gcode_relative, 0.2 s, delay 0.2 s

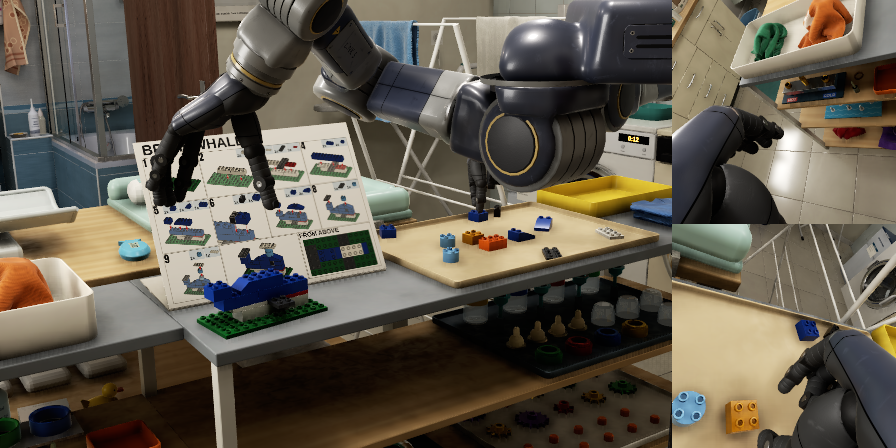R 337 -551 89, 2 2 -100, 41 -91 -1, 22, tips 15 21 124, 15 72 126, 6 44 74, -10 40 66, -21 39 60. L 400 332 292, 0 0 -100, -100 0 0, 96, tips 15 12 123, 21 -106 124, 4 -106 125, -13 -107 122, -28 -104 102. Base. Camera -71 1100 487, 39 -89 -25, -92 -39 -3

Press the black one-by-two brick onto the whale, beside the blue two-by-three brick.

T1 G91 G1 X-3.0 Y-49.2 Z-2.7 A-0.2 B0.7 C-2.6 S22.0
